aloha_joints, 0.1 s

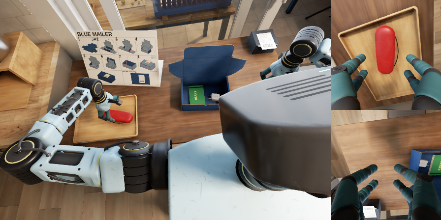R joints 57 62 -55 121 80 -102 -36, 409 -247 210, 0 0 -100, 2 100 0, 32, tips 19 -24 131, 19 24 131, -19 24 131, -19 -25 131. L joints 31 93 -52 107 86 -69 3, 370 461 109, 0 0 -100, -97 23 0, 79, tips 19 48 131, 19 -48 131, -19 -48 131, -19 48 131. Torso joints 731. Base. Camera 29 130 859, 40 9 -91, -1 -99 -10
[0.541, 1.624, -0.914, 1.876, 1.495, -1.204, 0.053, 0.71, 0.019, 0.048, 0.131, 0.019, -0.048, 0.131, -0.019, -0.048, 0.131, -0.019, 0.048, 0.131, 0.995, 1.087, -0.954, 2.105, 1.396, -1.779, -0.628, 0.29, 0.019, -0.024, 0.131, 0.019, 0.024, 0.131, -0.019, 0.024, 0.131, -0.019, -0.025, 0.131, 0.731, 0.000, 0.000, 0.000]

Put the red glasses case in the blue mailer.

[0.518, 1.589, -0.935, 1.846, 1.464, -1.169, 0.067, 0.77, 0.019, 0.052, 0.131, 0.019, -0.052, 0.131, -0.019, -0.052, 0.131, -0.019, 0.052, 0.131, 0.996, 1.086, -0.954, 2.104, 1.395, -1.780, -0.628, 0.28, 0.019, -0.024, 0.131, 0.019, 0.024, 0.131, -0.019, 0.024, 0.131, -0.019, -0.025, 0.132, 0.731, 0.000, 0.000, 0.000]
